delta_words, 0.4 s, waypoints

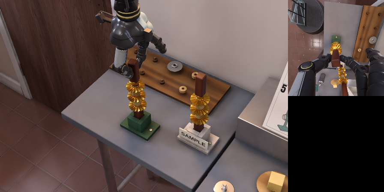R -80 832 901, -1 100 0, 56 0 83, 19, tips 0 -23 176, 30 98 175, 0 20 178, -30 105 172. Camera 1952, -4 73 69, 100 6 0

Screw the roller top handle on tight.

R right 2 near 1 tipnear 1 cw 43 close 14t500510497i500497501m500485495r500498502
